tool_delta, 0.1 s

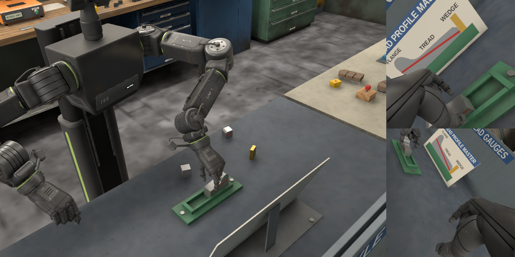R -344 656 568, 0 100 1, 94 0 -35, 27, tips 13 12 105, 12 67 106, 5 37 62, -8 34 55, -18 33 50. L 16 742 764, 1 100 0, -65 0 76, 25, tips 14 -13 105, 13 -64 106, 6 -37 55, -8 -35 48, -18 -34 44. Base. Camera 806, -3 57 82, 100 5 0

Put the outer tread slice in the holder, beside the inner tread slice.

R500500500500500500501t500500500i500500500m500500499r500500500l500500500 L497524474500500478501t499500500i500497500m500501505r500501504l500501504 B500500500
